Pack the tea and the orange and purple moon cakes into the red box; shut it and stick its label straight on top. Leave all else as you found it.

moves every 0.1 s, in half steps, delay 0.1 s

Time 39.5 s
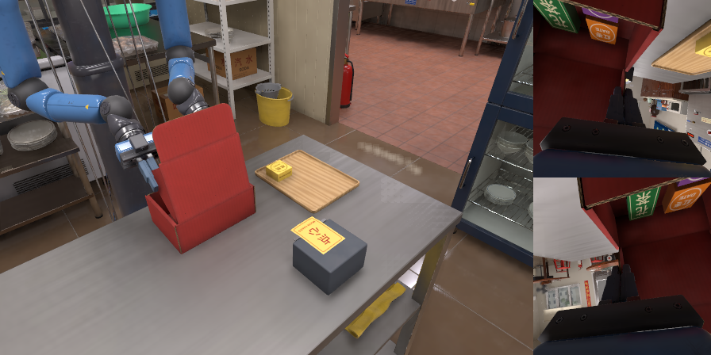C535 R431618414553547430580498560006e326585487 L470618445560547435573501568006e420585563

R494514506485500489500 L496514507485500489500
R495512504485500489500 L496514507488500489500
R494514506486500488500 L496514507488500489500
R494514506486500488500 L496514507486500488500
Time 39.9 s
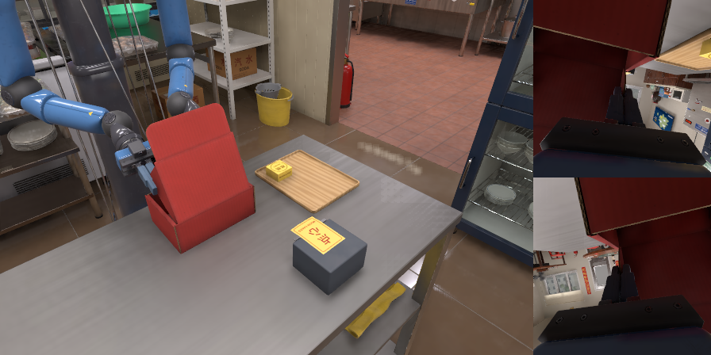C535 R430620415558533425580498560006e323585487 L468620447563533430574502567006e420585566

R494514506488500489500 L496514507485500489500
R495514504487502490500 L494514506487498490500
R496512503487502490500 L497514505488498489500
R496512503489500491500 L498512503490500490500
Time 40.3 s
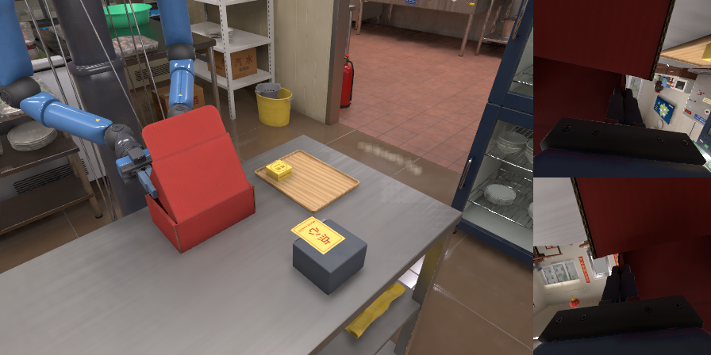C535 R429624416560520422580498561006e323585486 L467623448566520427574503567006e420585565

R496512503489500491500 L498512503489500491500
R496510503489500491500 L498512503489500491500
R499506502 L499506502494500494500
hold
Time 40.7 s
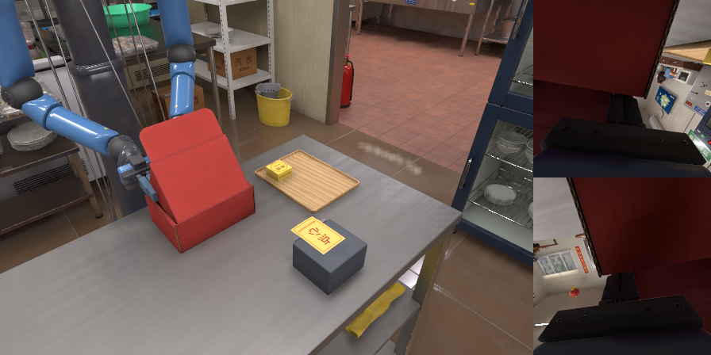C535 R428626417561509421579497561006e325585486 L467626449566509426575503567006e421585564

R500498500500500500500
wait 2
L500500500500500500540
L500500500500500500540
L499500502500500500540
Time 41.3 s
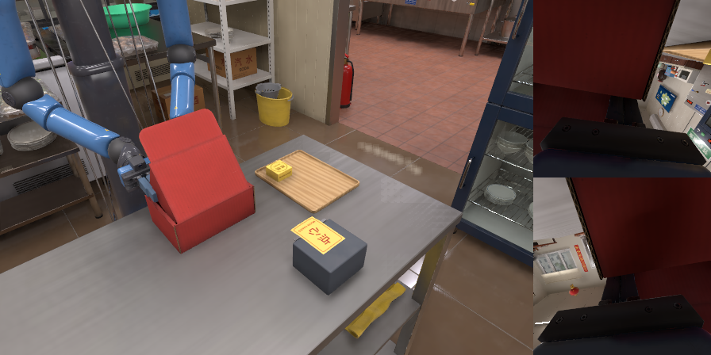C535 R429626417561509422579497561006e325585486 L467626449566509426575503567006e421585564

L499500502500500500540
L500500500500500500540
L501500498500500500540
L500498500500500500530
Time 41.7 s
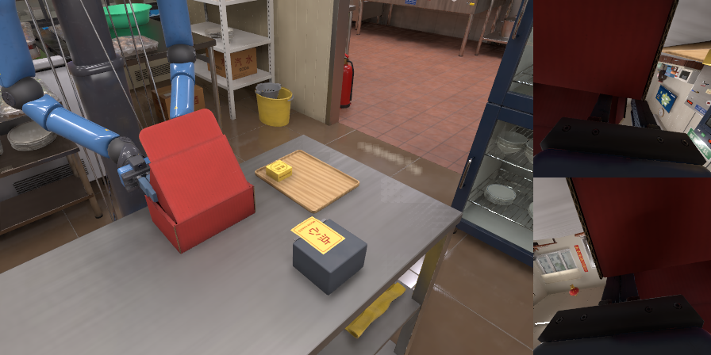C535 R429626417561509422579497561006e325585486 L467626449566509425575503566046e420585564

L500498500
hold
hold
hold
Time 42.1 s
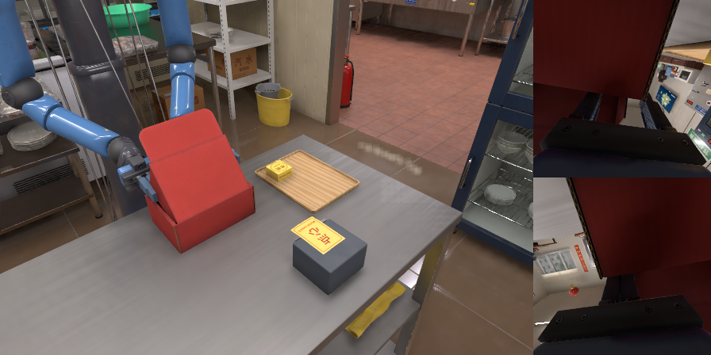C535 R429626417561509422579497561006e325585486 L467626449566509425575503566072e420585564

hold
L497500505
L481496521
L464490539501502498500
L457480544510506494500
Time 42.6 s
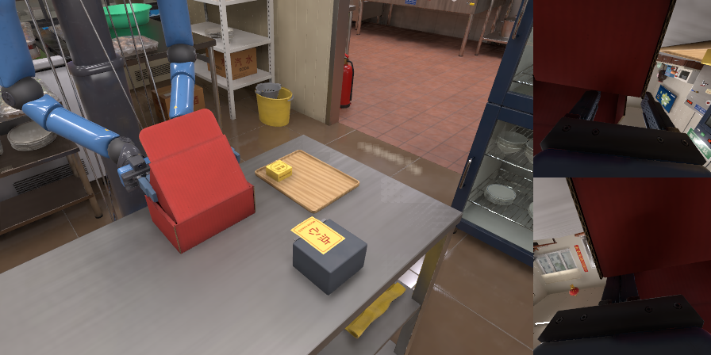C535 R429626417561509422579497561006e325585486 L464625452566509425575502566072e421584569

L457470540519512490500
L465460526528516486500
L474454513535520483500
R500500500 L481456505532520484500
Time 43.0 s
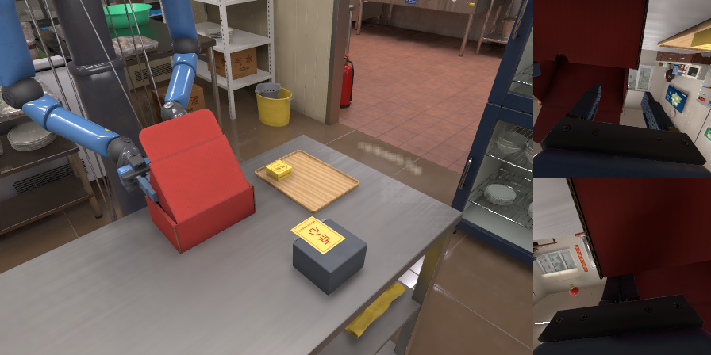C535 R429626417561509421579497561006e325585486 L456618459560517422580485558072e423581582

L486464504526516487500
L489470503523512488500
L489470503523512488500
L487466502528516486500
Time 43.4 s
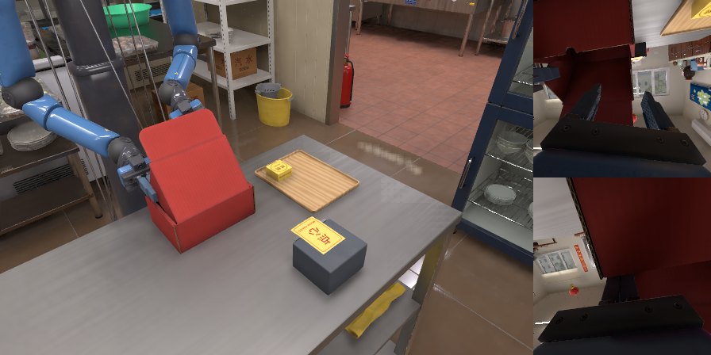C535 R428626417561509422579497561006e325585486 L452611460552528420584467543072e422579586

L485458503534520485500
L480452498538522482500
L478448490541524480500
L477444480544526479500
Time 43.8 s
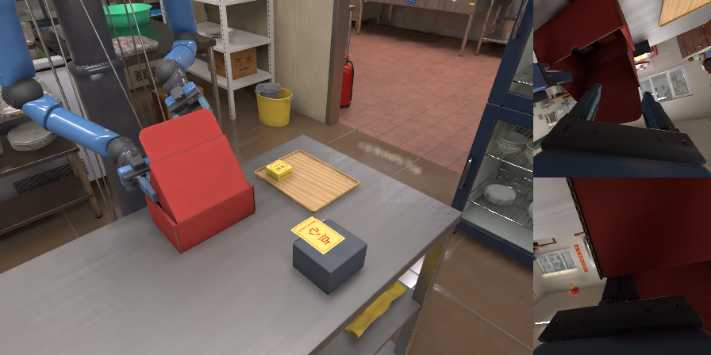C535 R428626417561509421579497561006e325585486 L449601461545543422583448520072e422579585

L476444473544526479500
L475444470544526479500
L476444468546526480500
L478446465544524479500
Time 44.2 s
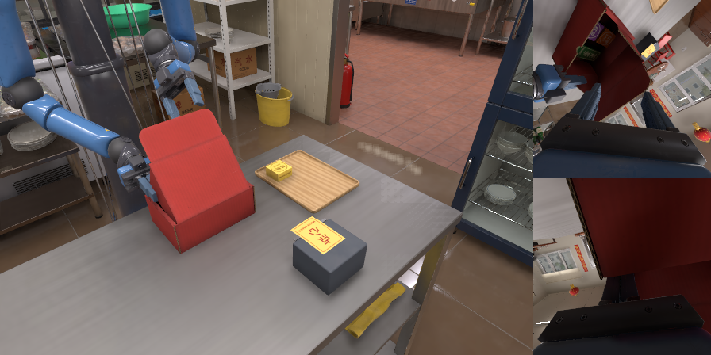C535 R428626417561509421579497561006e325585486 L443588455538561431574435484072e422585565

L481450460541522480500
L486460447538520482500
L492474429534518485500
L498490418529514489500
